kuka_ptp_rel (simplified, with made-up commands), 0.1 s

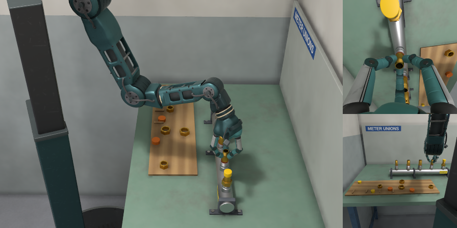R joints 39 17 93 -14 -73 -159, 421 -307 958, 0 0 -100, -50 87 0, 15, tips 0 -16 152, 13 8 152, -14 8 152. Torso joints 811. Base. Camera -158 -1288 1960, 29 75 -60, 93 -36 0

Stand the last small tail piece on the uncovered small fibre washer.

PTP_REL {A1 0.00, A2 -0.01, A3 -0.12, A4 -0.01, A5 0.12, A6 0.03}
GRIP(0.6)
